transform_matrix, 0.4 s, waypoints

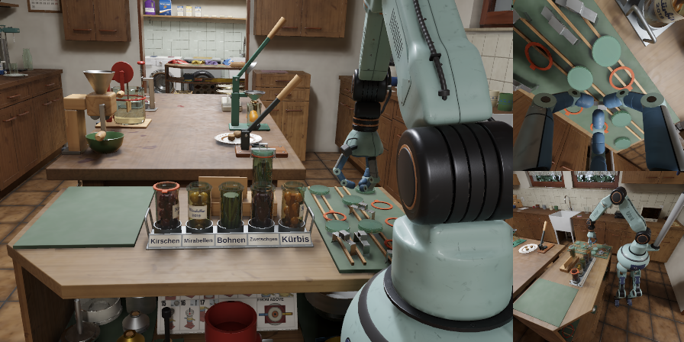R -259 -447 109, 0 0 -100, -7 -100 0, 17, tips 0 -16 133, 14 8 132, -14 8 133. Base. Camera 407 341 465, -42 -86 -30, -90 43 3
matrix: 0.998 -0.066 -0.001 -0.259 -0.066 -0.998 0.004 -0.447 -0.001 -0.004 -1.000 0.109; gripper: 0.017; thumb: 0.000 -0.016 0.133; index: 0.014 0.008 0.132; middle: -0.014 0.008 0.133
base: 0.000 0.000 0.000

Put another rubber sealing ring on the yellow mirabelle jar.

matrix: 0.854 -0.521 -0.014 -0.376 -0.521 -0.854 -0.008 -0.441 -0.008 0.014 -1.000 0.071; thumb: 0.000 -0.017 0.133
